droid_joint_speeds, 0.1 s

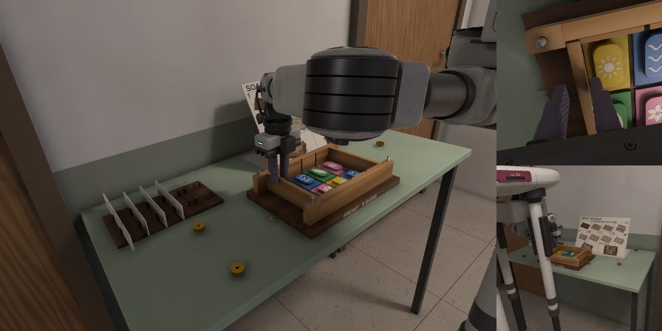R joints -91 101 95 127 84 79 -36, 581 174 82, 1 0 -100, 1 -100 0, 24. Torso joints 639. Base. Camera 77 634 445, 73 -53 -44, -61 -79 -7

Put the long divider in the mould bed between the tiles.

[-0.11, 0.07, -0.08, -0.35, -0.17, 0.00, -0.65, 0.82, -0.001, 0.000, 0.000, 0.00]
